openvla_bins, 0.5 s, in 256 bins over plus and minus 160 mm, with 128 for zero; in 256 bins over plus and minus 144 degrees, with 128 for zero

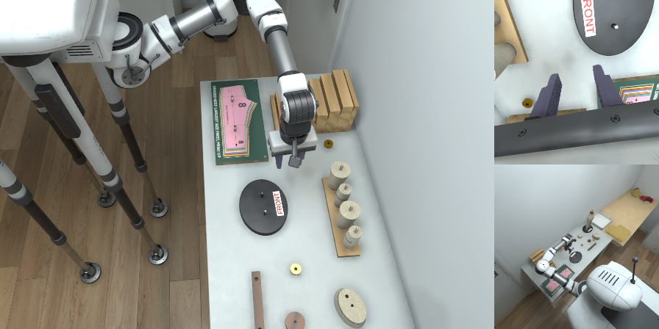R 111 -7 1040, 0 53 85, -98 16 -10, 44. Base. Camera 1010, 1 -52 -85

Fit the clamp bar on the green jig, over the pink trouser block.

128 128 128 128 128 128 102 114 56 126
